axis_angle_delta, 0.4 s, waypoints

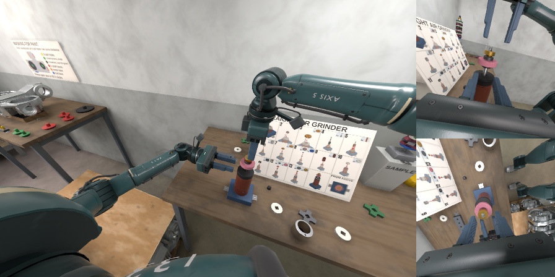R 468 1 259, 0 -1 -100, -100 5 0, 41. L 476 61 165, -2 -100 0, -100 2 0, 33. Base. Camera 111 28 560, 75 26 -60, 33 -95 0

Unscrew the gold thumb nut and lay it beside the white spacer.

right position: 0.9 0.5 -3.7; rotation: 0.00 0.00 -1.00 2.5
left position: 0.0 -4.4 0.2
